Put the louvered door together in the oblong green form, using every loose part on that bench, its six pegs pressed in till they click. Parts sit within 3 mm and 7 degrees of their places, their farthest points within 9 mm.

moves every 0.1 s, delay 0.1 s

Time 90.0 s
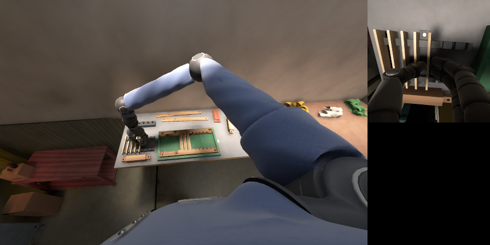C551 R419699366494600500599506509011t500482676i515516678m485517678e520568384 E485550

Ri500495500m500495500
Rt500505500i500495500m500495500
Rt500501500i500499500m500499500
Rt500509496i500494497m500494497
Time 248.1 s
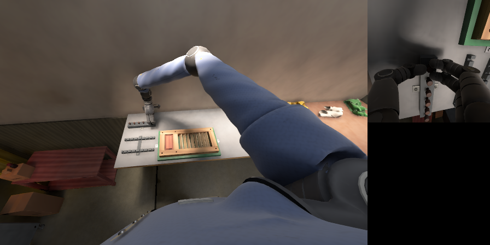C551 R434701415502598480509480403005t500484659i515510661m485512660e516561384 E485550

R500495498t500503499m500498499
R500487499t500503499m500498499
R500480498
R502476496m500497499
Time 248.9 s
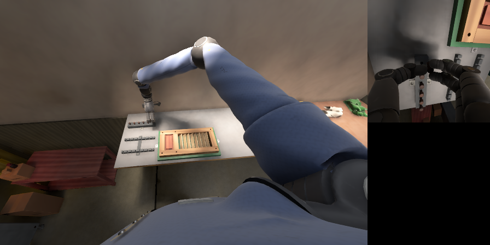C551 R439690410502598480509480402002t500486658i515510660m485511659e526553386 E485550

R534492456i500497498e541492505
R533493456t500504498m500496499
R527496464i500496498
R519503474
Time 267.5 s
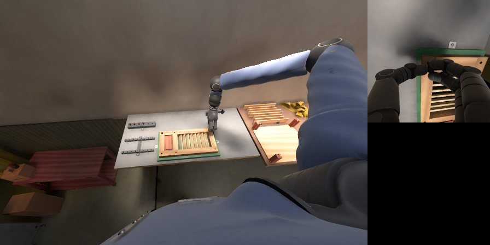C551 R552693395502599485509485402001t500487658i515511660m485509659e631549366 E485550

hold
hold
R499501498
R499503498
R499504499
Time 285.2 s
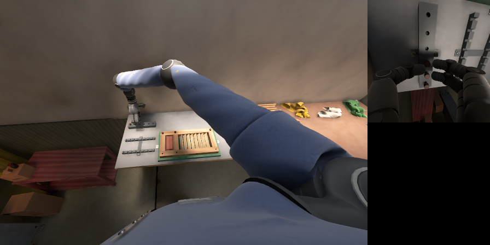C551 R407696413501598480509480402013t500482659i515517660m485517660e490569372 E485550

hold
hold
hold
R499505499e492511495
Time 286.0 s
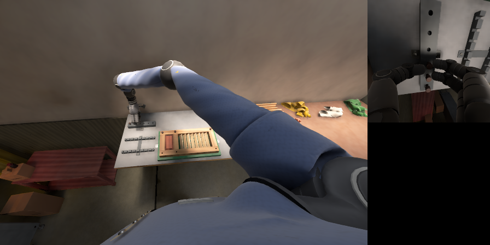C551 R407698413501598480509480402013t500482659i515517660m485517660e490570372 E485550

R501507498
R501504499
hold
hold
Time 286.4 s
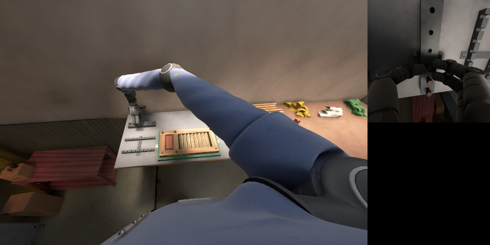C551 R407701413501598480509480402013t500482659i515517660m485517660e489573371 E485550

hold
hold
hold
R501499497
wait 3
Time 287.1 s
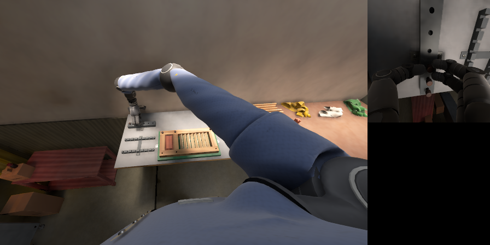C551 R407701413501598480509480402013t500482659i515517660m485517660e489573371 E485550

Rt500506500i500496501m500495500
hold
Rt500505500i500495500m500495500
Rt500499500i500498500m500495500
Ri500500499m500495500
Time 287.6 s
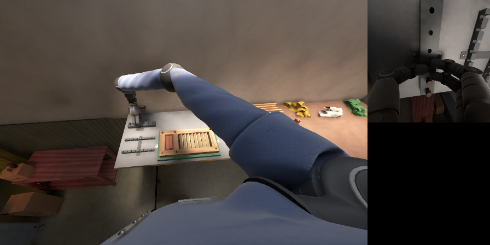C551 R407701413501598480509480402004t500486659i515513661m485512661e489573371 E485550

Rt500500499i500499499m500499499
Rt500503498i500498499m500500499
Rt500505498i500497499m500500499
R501494498t500504498m500499499
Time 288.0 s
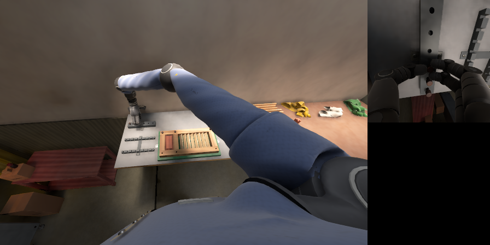C551 R407701413501598480509480402004t500486658i515513660m485511660e489573371 E485550

R501487498m500498499
R502480497i500497499
R503476494500499499500
R510477486
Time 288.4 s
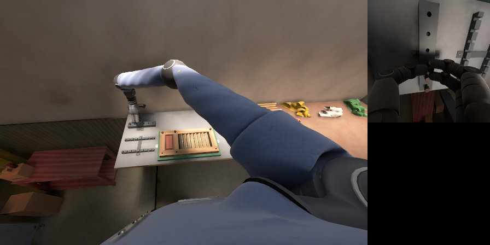C551 R408696413501598480508480402002t500487658i515513660m485511660e491570373 E485550

R521483473
R531489463
R535493457t500503499i500496499m500497499
R536496454i500496498m500497498
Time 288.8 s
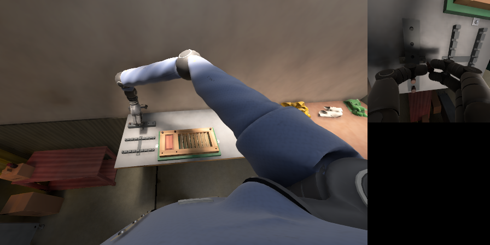C551 R416689401502598481509481402002t500487658i515512660m485511660e507563380 E485550

R536496452t500504498m500497498e548500512
R535496453i500496498e539493510
R535496453m500497499e533484508
R536497453e533488506
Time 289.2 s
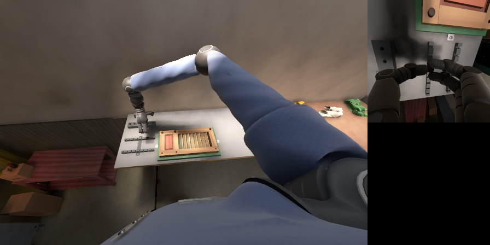C551 R431688382501598481509481402001t500487658i515512660m485510659e527561386 E485550

R537496453
R536498453
R535497454
R535497454
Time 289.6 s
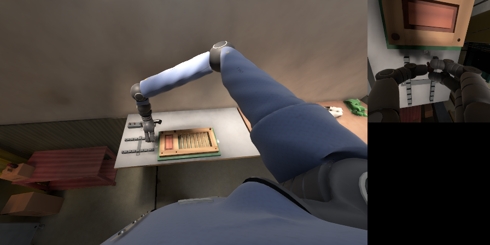C551 R446687363501598481509481402001t500487658i515512660m485510660e542558389 E485550

R533497455e527503501
R529500461e521503500
R520504473e513504500
R511506484m500498499e507506500
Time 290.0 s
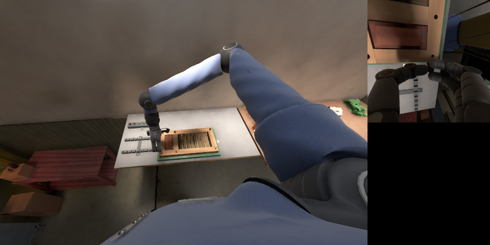C551 R459687347501598480509480402001t500487658i515512660m485510660e553561390 E485550

R504505493t500503499i500497499m500499499e504505500
Re502501500
hold
hold
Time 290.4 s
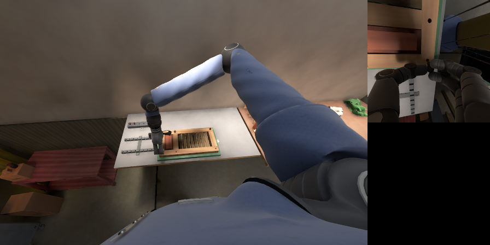C551 R461687344501598479509479403002t500487658i515512660m485510660e554560389 E485550

hold
hold
R498499499
hold
hold
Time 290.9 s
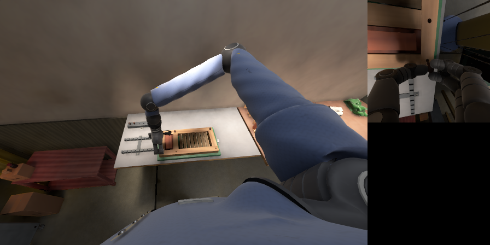C551 R461687344501598479509479403002t500487658i515512660m485510660e554560390 E485550

hold
R500500499502500500500
R502502499503500500500
R503503498504500500500
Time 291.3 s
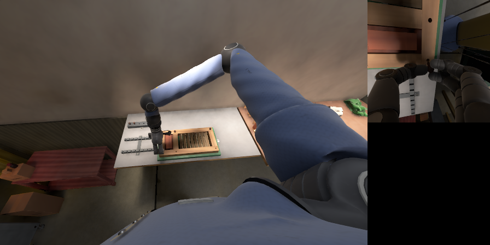C551 R461688344501598481509481402002t500487658i515512660m485510660e554560390 E485550

R502503498
R500503498
R499503498
R499503498
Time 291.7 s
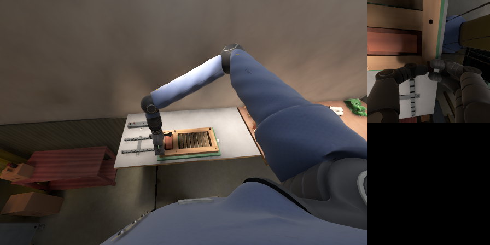C551 R462689344501599483509483402002t500487658i515512660m485510660e554561390 E485550

R499502499
R499502499
hold
hold
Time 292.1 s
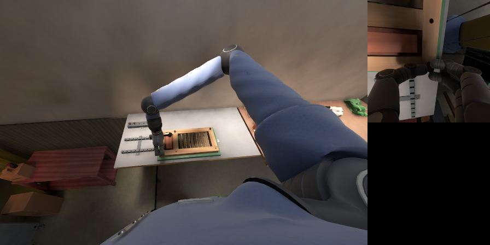C551 R462691344501599483509483402002t500487659i515512660m485510660e553562389 E485550

hold
R500501498
R500504498
R500505498
R499504499
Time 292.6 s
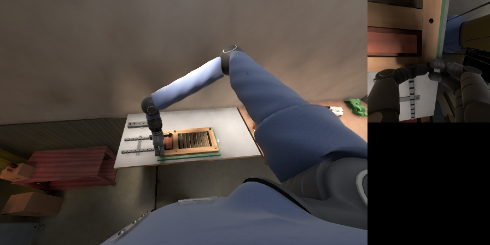C551 R462692344501599483509483402002t500487659i515512660m485510660e553563389 E485550

hold
hold
Rt500504498i500496498m500498500
hold
Rt500503498
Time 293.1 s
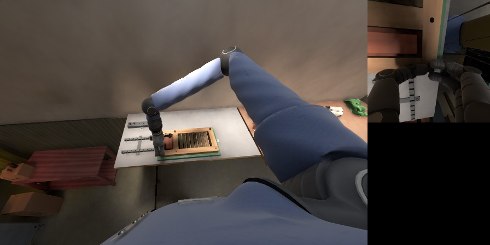C551 R462693344501599483509483402001t500487658i515512660m485510660e553563389 E485550

R499502498t500501500i500499500m500499500
R499504498t500499500i500501500m500501499
R500506499t500497500i500502500m500503499
Rt500496500i500504500m500504500
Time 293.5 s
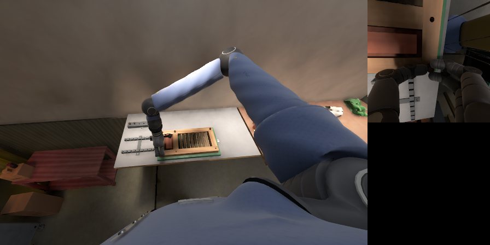C551 R462694344501599483509483402003t500486658i515513660m485511659e553564389 E485550

R500495499t500495500i500505500m500505500
R499484498t500495500i500507500m500508501
R499478497t500496500i500504500
R500480494
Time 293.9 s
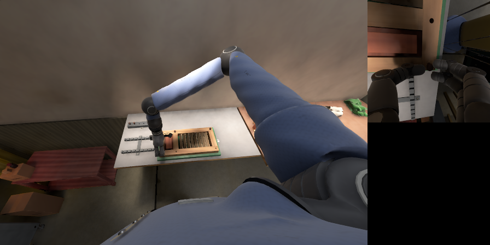C551 R462691344501599483509483402015t500480658i515519660m485517660e554563389 E485550

R501487489501500500500m500501500
R501496485502500500500
R501501485
R500504488501500500500
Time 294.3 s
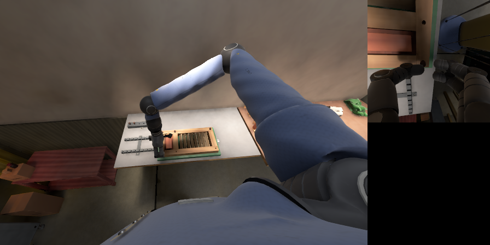C551 R462687340501599485509485401018t500479658i515519660m485520660e554560390 E485550

R500507493
R500509497
R500510499e498504499
R499510499e498505499
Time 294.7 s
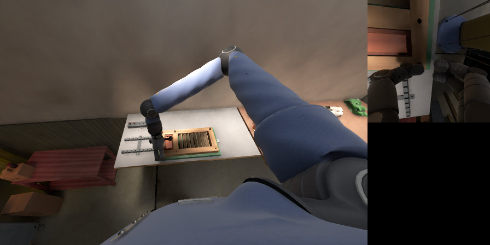C551 R463690338501599486509486401018t500479658i515519660m485520660e553563389 E485550

R499510499
R500513499t500498503
R500514500t500496505
R500513499t500496505
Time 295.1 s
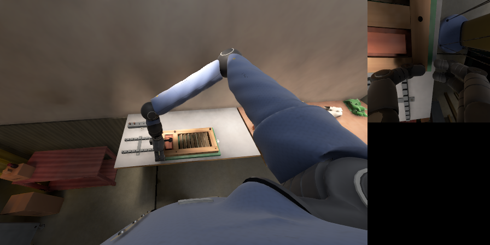C551 R462694338501599486509486401016t500481656i515519660m485520660e552565389 E485550

R500509498t500495505
Rt500493507
Rt500491508
Rt500490509
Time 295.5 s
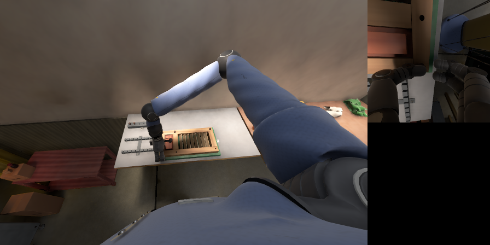C551 R462696339500599487509487401014t500483654i515519660m485520660e551567389 E485550

R501505498t500495507i500498500m500497500
R501496498t500496505i500499500m500499500
R499486500t500498502i500498499m500498499
R491480508t500502500i500496499m500496499
R482479519t500504498m500496499
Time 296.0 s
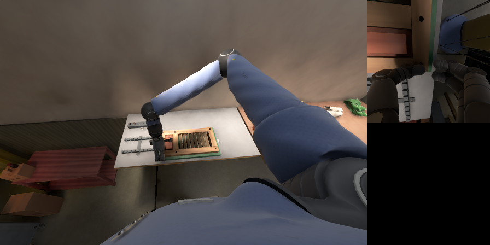C551 R462693339501599486509486401015t500481658i515518659m485518660e552565389 E485550

R472486529499500499500m500497499e483487500
R466494536t500498502i500502501m500502501e478491500
R462498540499500500500e474494499
R463499539i500502501
